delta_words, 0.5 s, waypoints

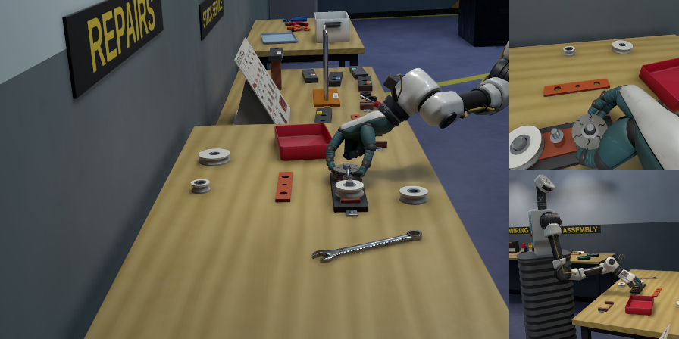R 173 495 1388, -31 82 -48, -83 1 55, 50, tips 15 12 124, 24 77 125, 6 77 125, -10 41 58, -21 41 52. Base. Camera 534, -1 33 94, 100 4 0

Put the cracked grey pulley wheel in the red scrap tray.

R up 41 close 15t501513499i499493499m500493499r499502498l500500500 B500500500
